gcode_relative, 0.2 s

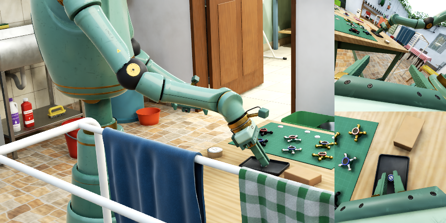R 585 -309 24, 51 -6 -86, -12 -99 0, 17. L 319 155 45, 22 -97 -7, -94 -23 25, 110. Camera 552 -1871 677, -15 94 -30, 99 14 -6

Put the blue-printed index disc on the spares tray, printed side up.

T1 G91 G1 X0.0 Y-0.3 Z-2.1 A0.0 B0.0 C0.0 S16.2
